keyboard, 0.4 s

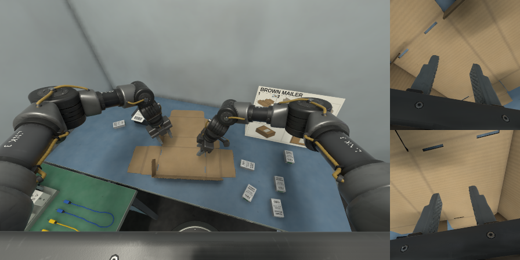R 21 659 388, -36 93 2, -4 0 -100, 42. L -153 633 438, 17 99 -2, 81 -13 57, 48. Base. Head 0 52. Camera 751, 0 79 62, 100 0 0

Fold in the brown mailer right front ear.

R> d35 r26 s78 i1 e1 l10 x41 L> d9 f19 s39 k7 q36 l1 z12
